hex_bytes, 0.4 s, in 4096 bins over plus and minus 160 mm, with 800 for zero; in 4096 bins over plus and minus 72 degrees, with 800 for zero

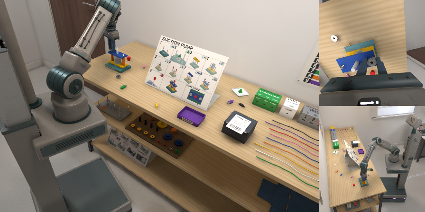R -266 629 1380, -1 100 -1, -70 0 71, 26. Base. Camera 751, 4 62 79, 100 -7 0

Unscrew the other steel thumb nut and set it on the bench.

8027F97ED8048003D4FFF800800800
